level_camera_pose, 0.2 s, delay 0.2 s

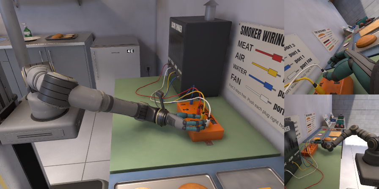R 190 376 521, 99 4 14, 14 -5 -99, 26, tips 13 19 105, 20 58 106, 5 59 105. Base. Camera 456, -1 46 89, 100 3 0
R547594380599504514514495401026t500500500i500500500m500500500 B500500500

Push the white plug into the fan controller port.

R546589378586539533545474415027i499500500
